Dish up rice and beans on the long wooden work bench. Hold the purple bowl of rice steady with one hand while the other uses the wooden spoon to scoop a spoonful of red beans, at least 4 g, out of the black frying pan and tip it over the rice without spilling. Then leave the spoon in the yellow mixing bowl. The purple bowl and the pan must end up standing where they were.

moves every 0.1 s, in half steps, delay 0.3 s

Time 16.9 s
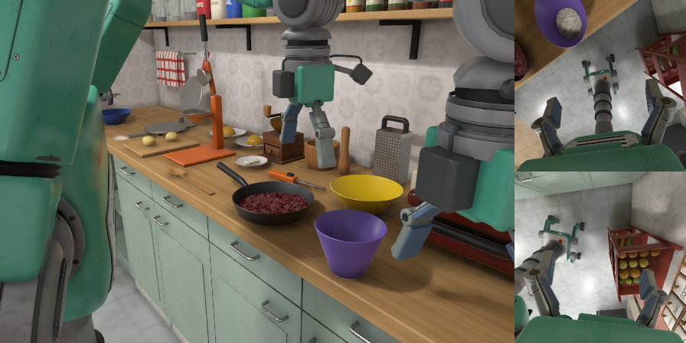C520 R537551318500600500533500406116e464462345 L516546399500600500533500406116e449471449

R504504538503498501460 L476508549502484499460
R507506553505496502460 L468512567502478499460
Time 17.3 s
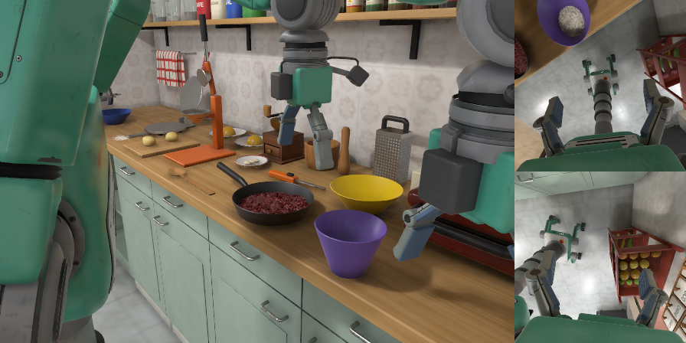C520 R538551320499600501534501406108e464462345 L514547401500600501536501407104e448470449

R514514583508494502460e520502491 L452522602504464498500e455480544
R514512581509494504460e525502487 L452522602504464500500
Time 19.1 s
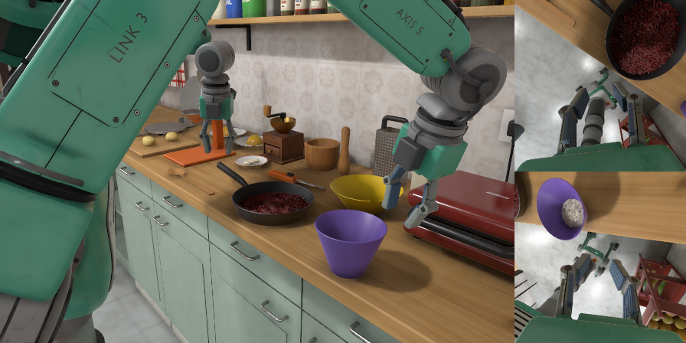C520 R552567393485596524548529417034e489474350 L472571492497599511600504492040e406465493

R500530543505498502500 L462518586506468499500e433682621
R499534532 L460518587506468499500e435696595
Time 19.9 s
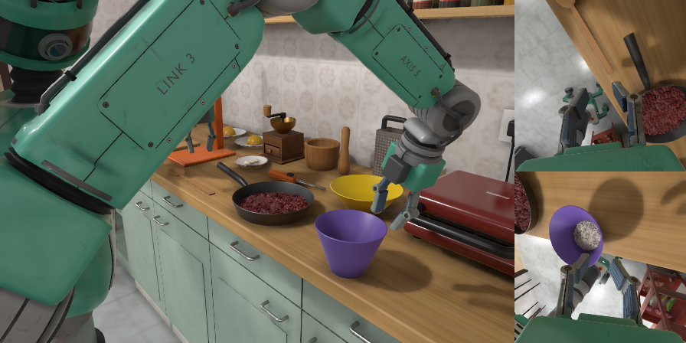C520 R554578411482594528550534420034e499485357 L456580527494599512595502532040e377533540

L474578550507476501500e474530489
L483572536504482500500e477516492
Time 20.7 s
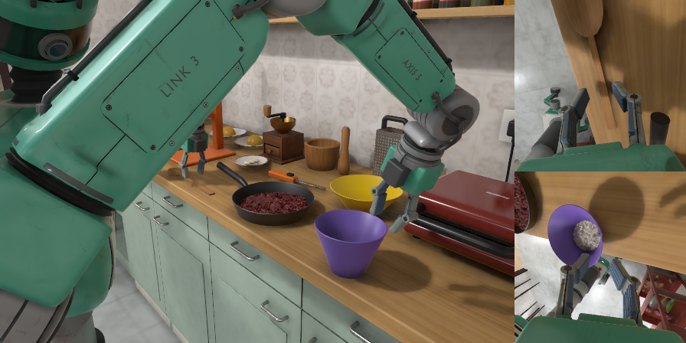C520 R553579411482594529551534421034e501486355 L446606548489598514579500561040e367559537

hold
hold
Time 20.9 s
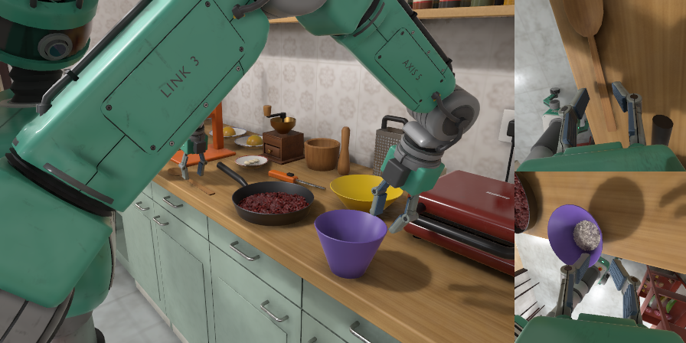C520 R553579411482594529551534421034e501486355 L446607548489598514579500561040e367559537

hold
L498494496
R496494497 L498492496
hold
R498496496
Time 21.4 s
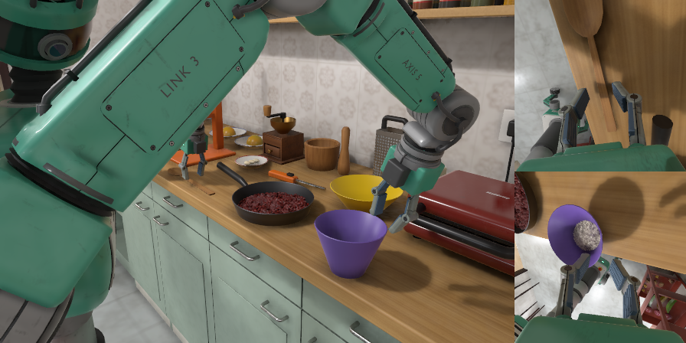C520 R553579411482594529551534421034e501486355 L446607548489598514579500561040e367559537

hold
hold
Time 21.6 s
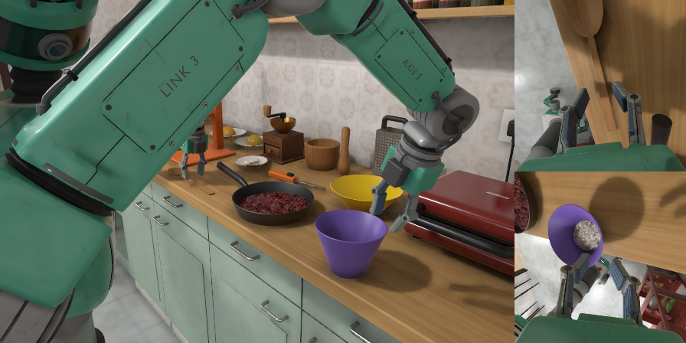C520 R553579411482594529551534421034e501485355 L446607548489598514579500561040e367559537

R496510500 L499506498
R494524506501502502500 L499518498
R492538511 L500524500498498501500
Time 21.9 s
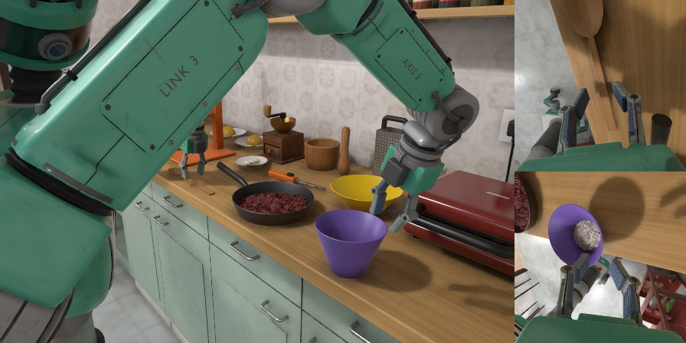C520 R553579411482594529551534421034e500485355 L446607548489598514579500561040e367559537

R493544513 L498524501
R490544512e519526510 L500518500
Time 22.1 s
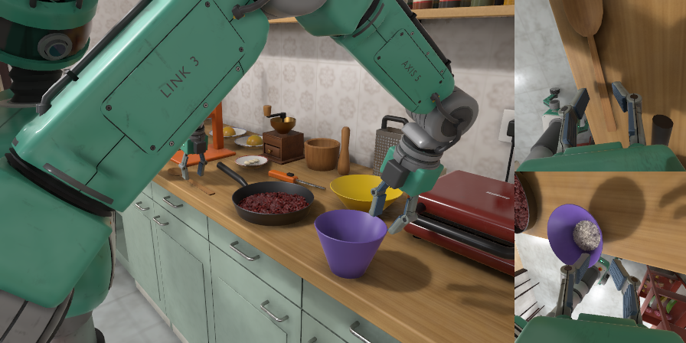C520 R553580411482594529551534421034e501486355 L446608548489598514579500561040e367559537

R490538510e522524502 L498510496
R492526506e516518501 L498500496
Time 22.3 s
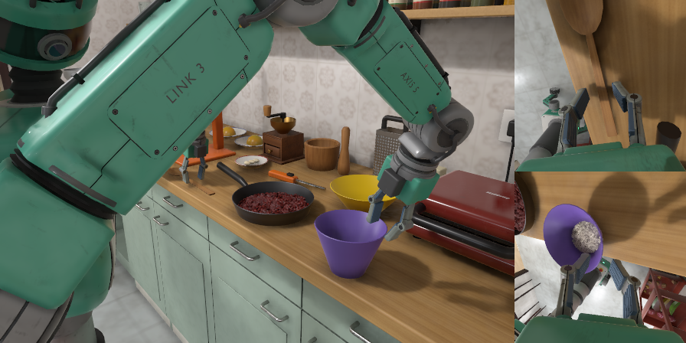C520 R552585413481594529550535420034e502488356 L446611548489598513579501562040e367559537

R495516503
R497506499
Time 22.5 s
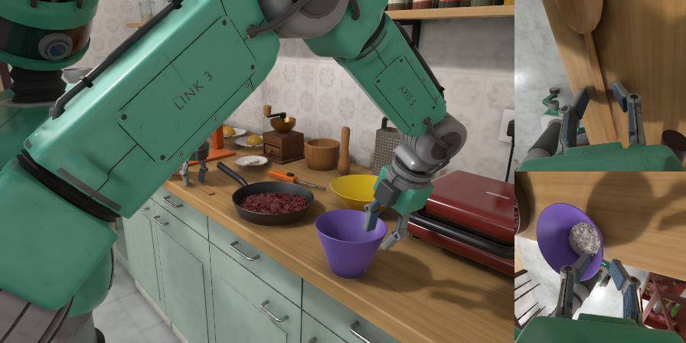C520 R551590414481594529550535420034e504490357 L446614549489598513579501562040e367558537

L499496498
hold
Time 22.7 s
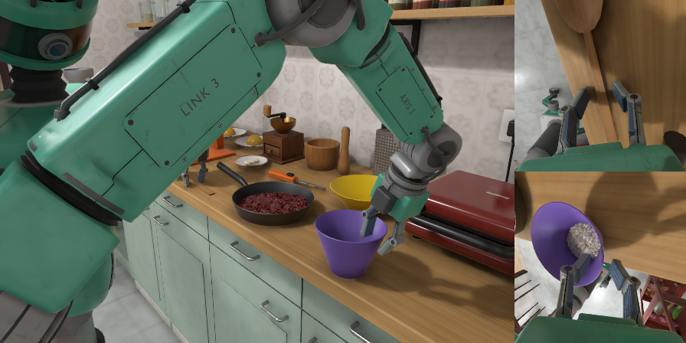C520 R551592415481594529550535420034e506492357 L446614548489598513579501562040e367558537

hold
R499496498500500500466 L498496496500500500460
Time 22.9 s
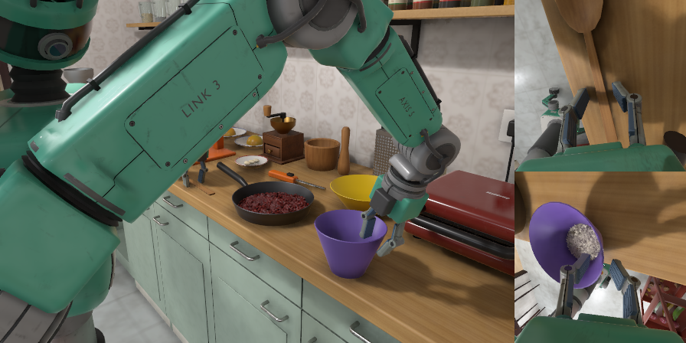C520 R551593415481594529550535420034e506492357 L446614548489598513579501562040e367558537

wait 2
R498498496
hold
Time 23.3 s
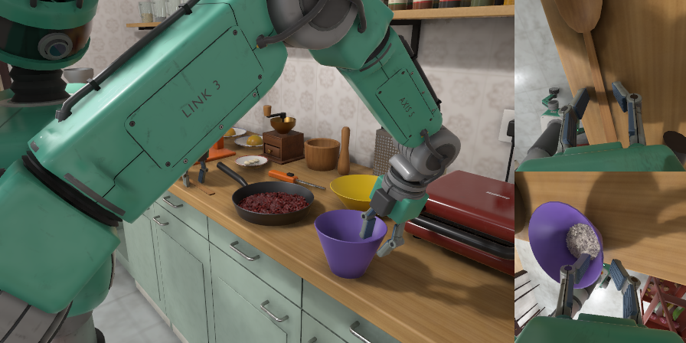C520 R551593415481594529550535420034e506492357 L446614549489598513579501562040e367558537

hold
hold
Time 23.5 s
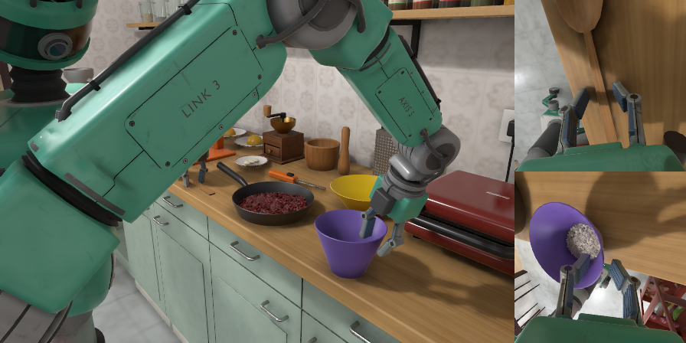C520 R551593415481594529550535420034e506492357 L446614548489598513579501562038e367558537

hold
hold
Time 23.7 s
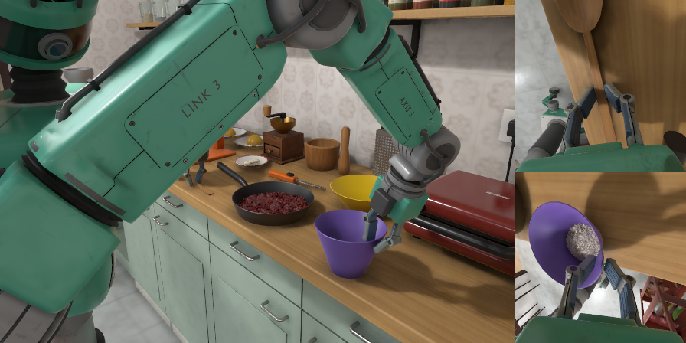C520 R551593415481594529550534420007e506492357 L446614548489598513579501562016e367558537

hold
L499494498
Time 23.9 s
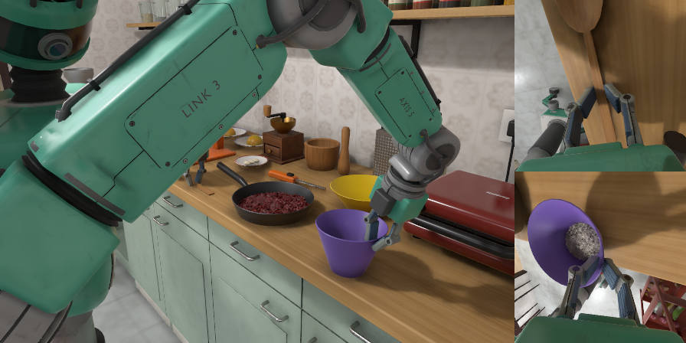C520 R551593415481594529550534420007e506492357 L446614548489598513579501562016e367558537

L499486498
L500474496500504500500
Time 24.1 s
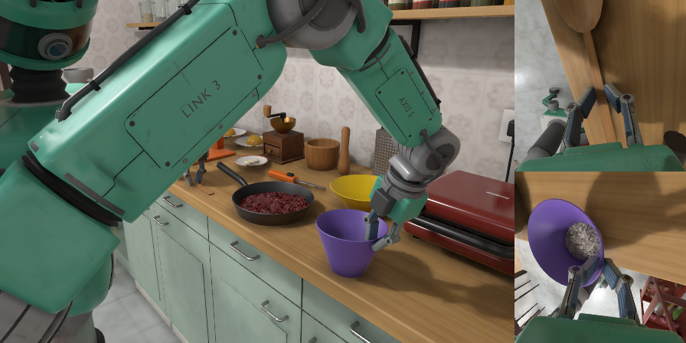C520 R551593415481594529550534420007e506492357 L446614548489598513579501562016e367558537

L502456490498512501500
L504438486495522503500
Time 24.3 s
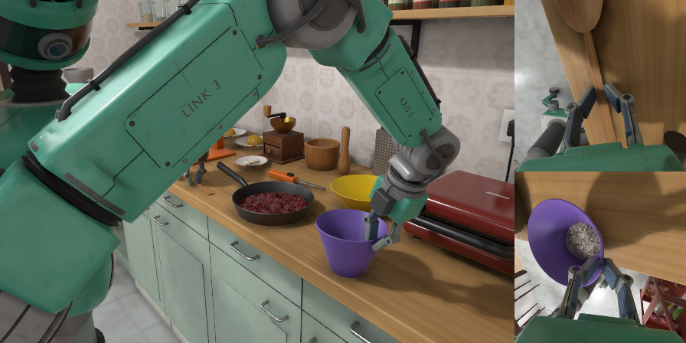C520 R551593415481594529550534420007e506492357 L446614548489599513579501562016e367558537

L509422479492534506500
L511416474490544510500
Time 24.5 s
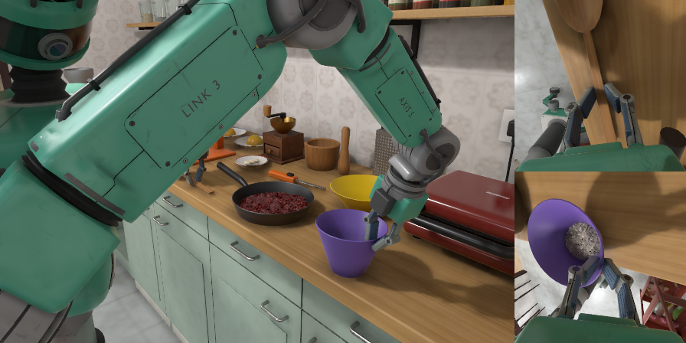C520 R551593415481594529550534420007e506492357 L446613549489599513579501562016e367558537

L514422467488554511500
L516434467485558510500
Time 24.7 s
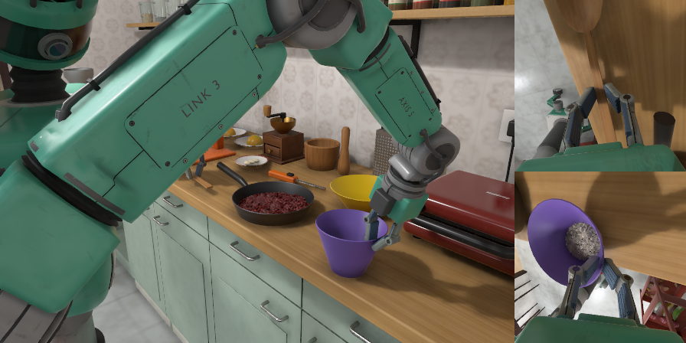C520 R551593415481594529550534420007e506492357 L446606547489599512583502555016e368557537

L515448465483560511500
L516456467483560511500
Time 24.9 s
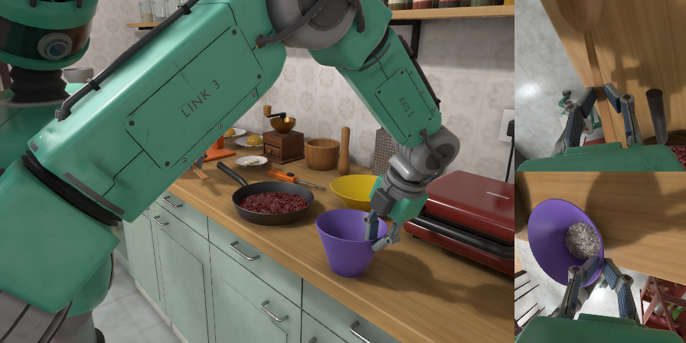C520 R551593415481594529550534420007e506492357 L448598545488599511591507541016e370553538

L515460465486560512500
L515462465486560512500
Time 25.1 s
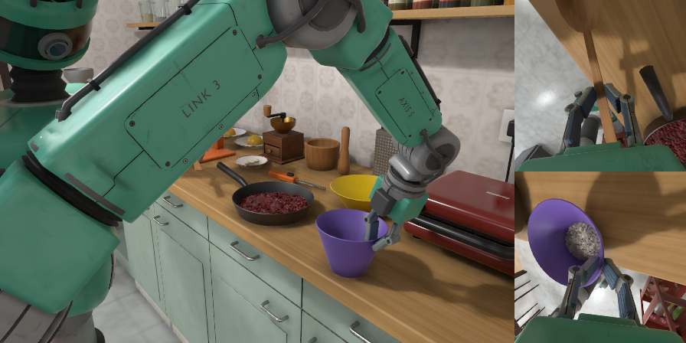C520 R551593415481594529550534420007e506492357 L450591542486599508597512521016e373548540

L515466465485560510500
L516470467483560511500
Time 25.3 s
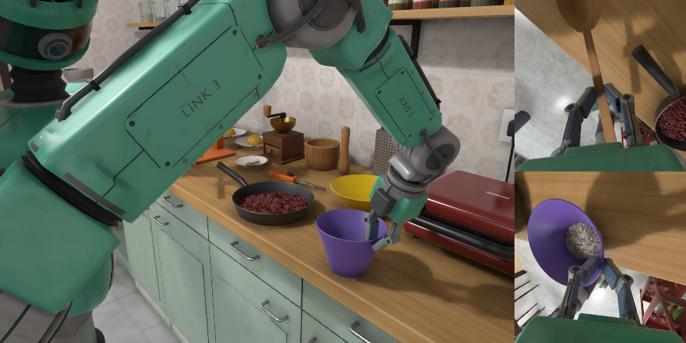C520 R551593415481594529550534420007e506492357 L451587538484599505599516498016e376543540

L516474467485560510500
L516478467485560510500
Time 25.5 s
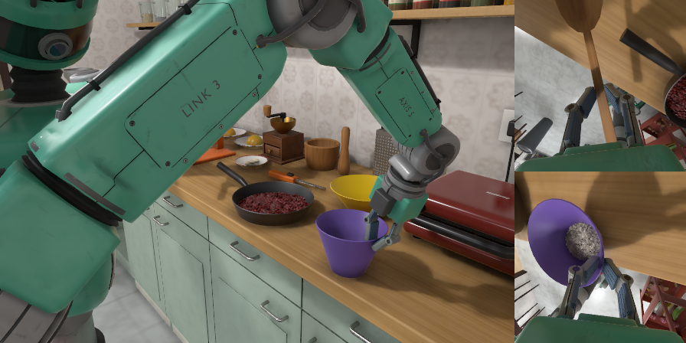C520 R551593415481594529550534420007e506492357 L453584536481598505596519482016e380537541

L515482465485560510500
L515484465486560512500
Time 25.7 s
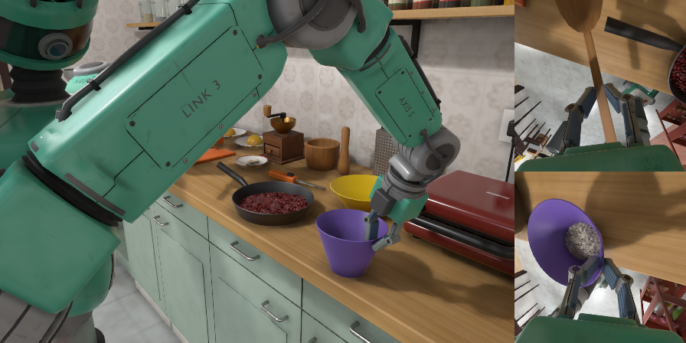C520 R551593415481594529550534420007e506492357 L455580532477597503587522455016e383532541

L516486467486560512500
L516488467483560511500
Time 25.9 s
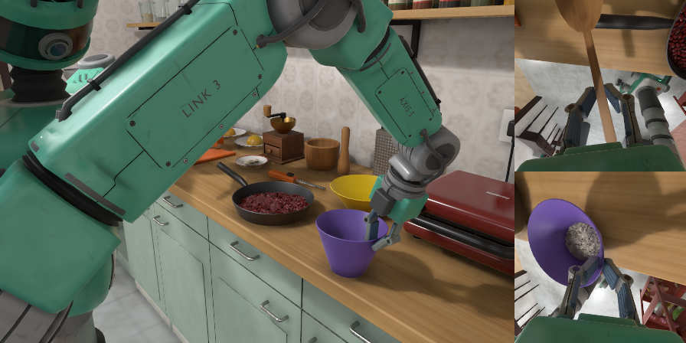C520 R551593415481594529550534420007e506492357 L457578528475597503574522436016e387528540

L516492467483560511500
L516496467485560510500e542484494
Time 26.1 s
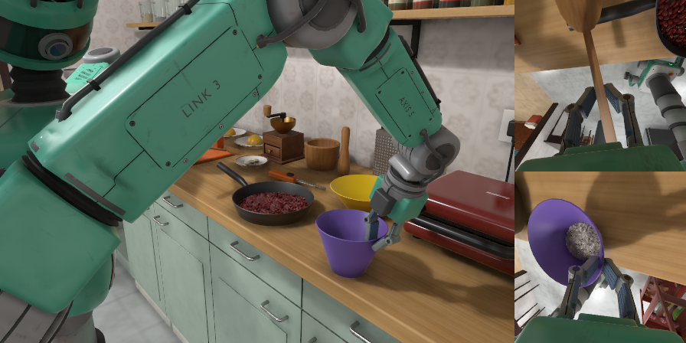C520 R551593415481594529550534420007e506492357 L459577525471596504557521421016e391523540

L515504465485560510500
L514512467485558510500
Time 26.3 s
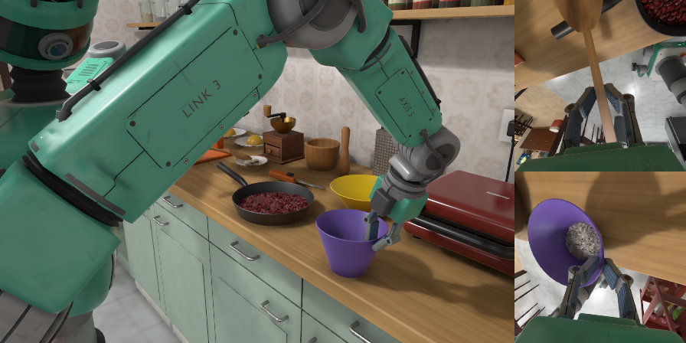C520 R551593415481594529550534420007e506492357 L461576522468595505538518409016e396520539

L514514470487552509500
L512512476488544507500
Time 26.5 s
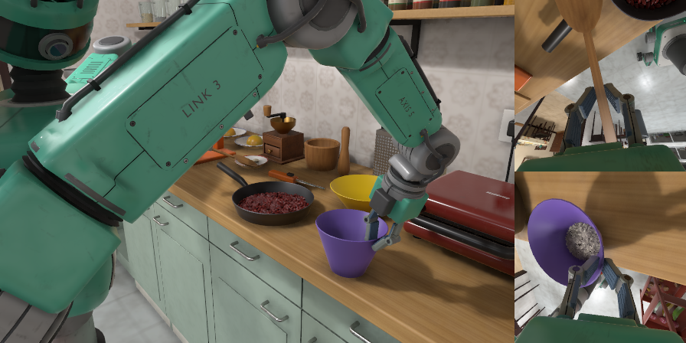C520 R551593415481594529550534420007e506492357 L463576519466594507516514402016e400517538

L509508482491530505500
L502504487495520503500
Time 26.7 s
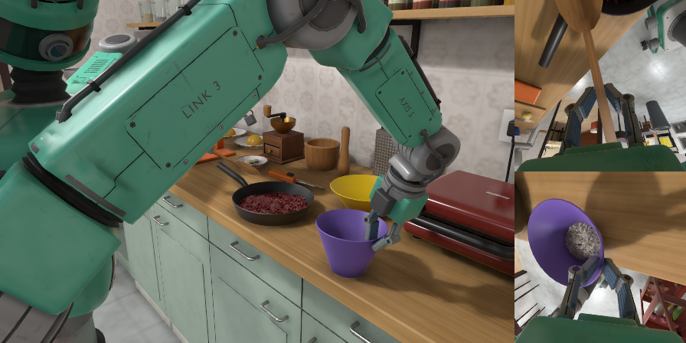C520 R551593415481594529550535420007e506492357 L464577516464593509500510400016e405516537

L501500493
hold
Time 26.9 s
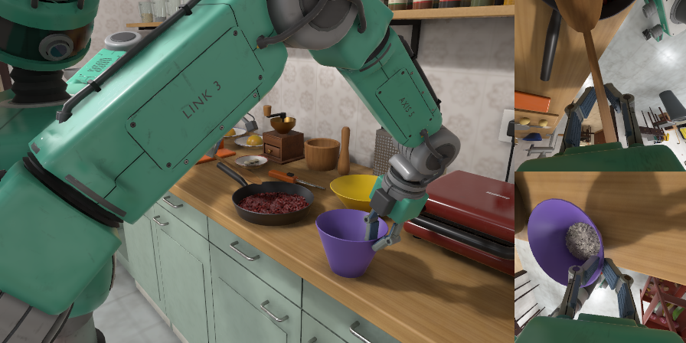C520 R551593415481594529550535420007e506492357 L466579513463592512478503403016e408515537

hold
hold
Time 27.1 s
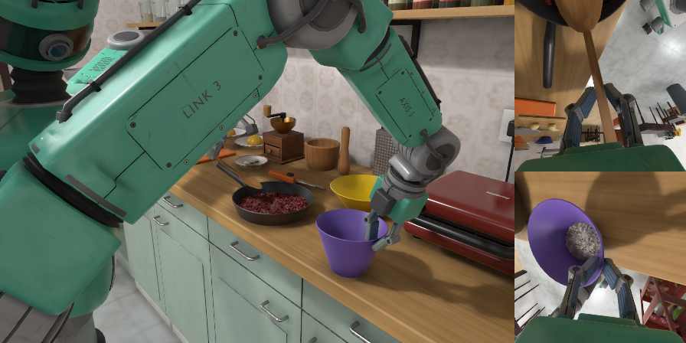C520 R551593415481594529550535420007e506492357 L467580512462592513471501404016e410514536

L498514496
L500534496501500497500
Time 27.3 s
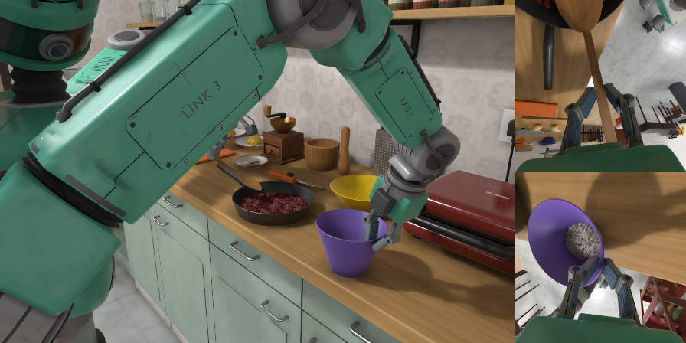C520 R551593415481594529550534420007e506492357 L467580512463592513469501405016e410514536

L506554494498500492500e508524507
L515562494495500487500e506534511
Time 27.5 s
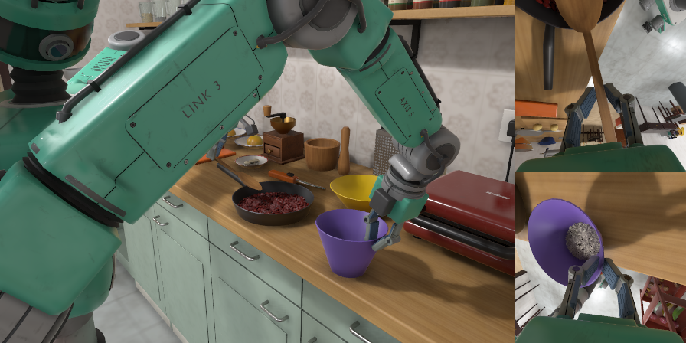C520 R551593415481594529550534420007e506492357 L467580512463592513469501405016e410514536

L528560489492500477500
L543550484489500467500
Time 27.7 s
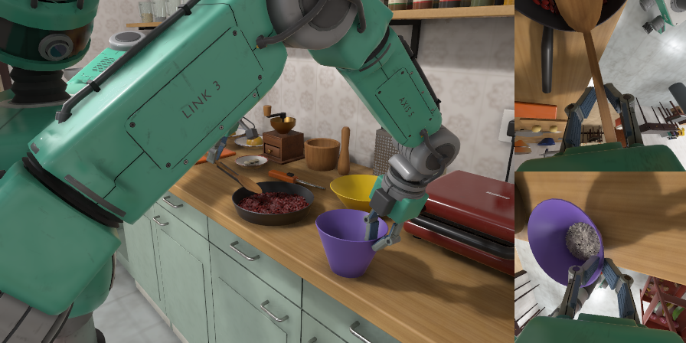C520 R551593415482594529550534420007e506492357 L467582512463592513470501405016e411515537

L556538477489500467500
L564532475491500471500
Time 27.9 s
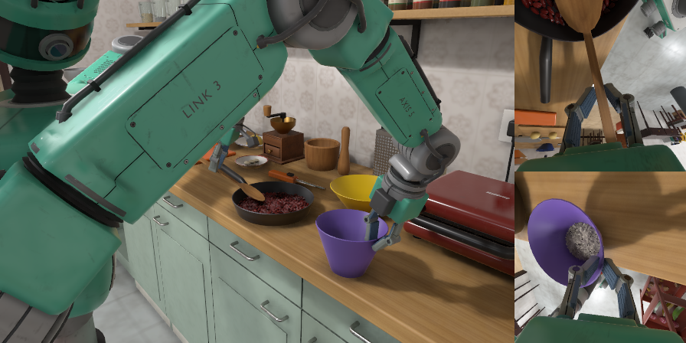C520 R551593415481594529550534420007e506492357 L468589511466593512469501405016e411519538

L566524474492500477500
L559518475495500482500
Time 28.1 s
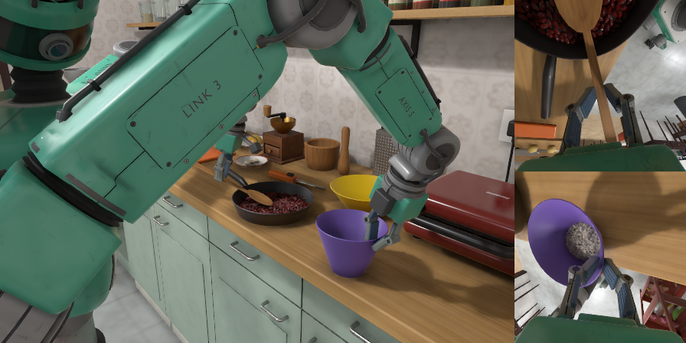C520 R551593415482594529550534420007e506492357 L473596510477597508469501405016e411521539

L545508483496500488500
L529502487498500492500
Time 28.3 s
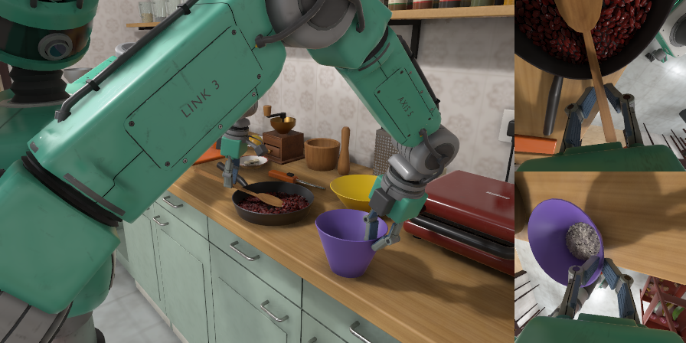C520 R551593415482594529550534420007e506492357 L480600508487599505470501405016e413522538

L508496494499500494500
L493494499498500492500
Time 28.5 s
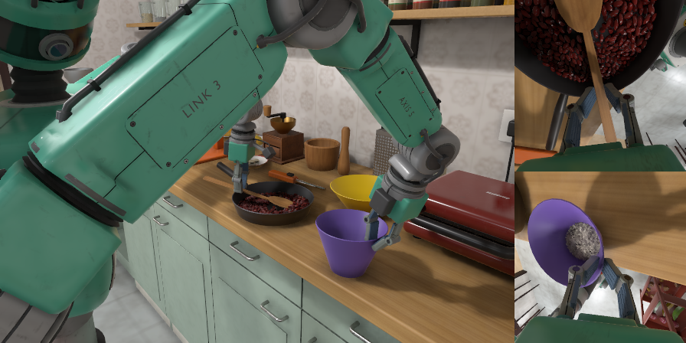C520 R551593415481594529550534420007e506492357 L486603506493600503470501405016e417522538

L486492503497500490500
L486492503495500487500e458524515
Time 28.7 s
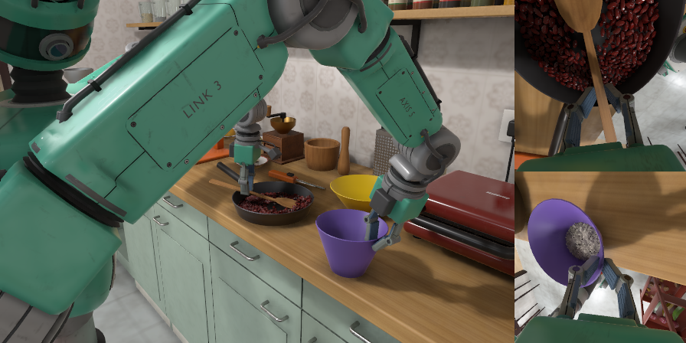C520 R551593415481594529550535420007e506492357 L490603505495600502470501405016e419522537

L487492500492500481500
L489492501493500479500
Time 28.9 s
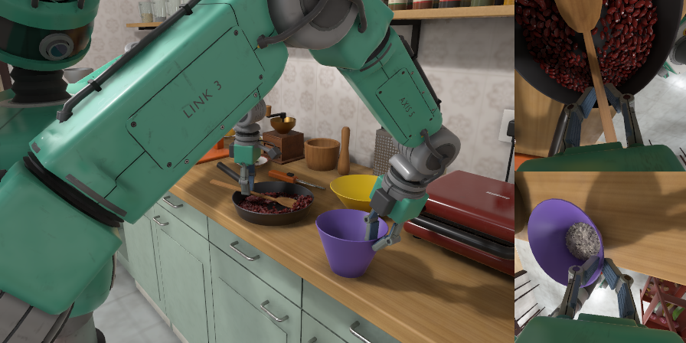C520 R551593415481594529550535420007e506492357 L490603504497600502470501405016e417522538

L491488500493500479500
L495482498493500479500
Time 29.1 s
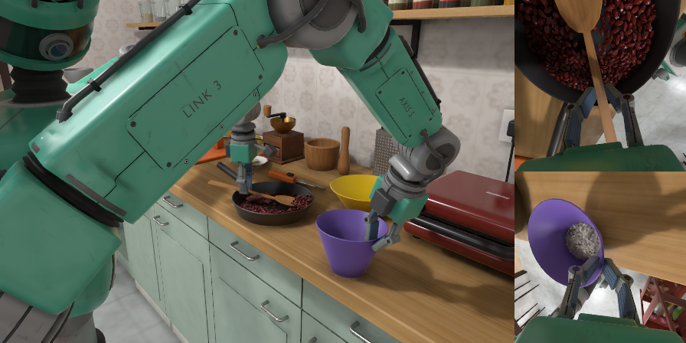C520 R551593415481594529550534420007e506492357 L488603505503600500470501405016e413524539

L496472497493500483500
L496464497496500488500
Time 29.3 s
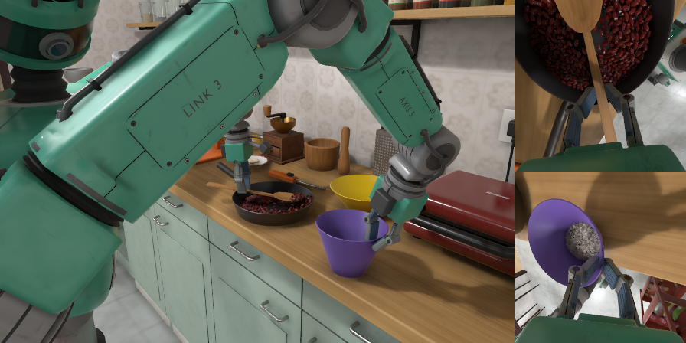C520 R551593415481594529550534420007e506492357 L487602505510599498470501405016e407527541

L498460496
L498466496
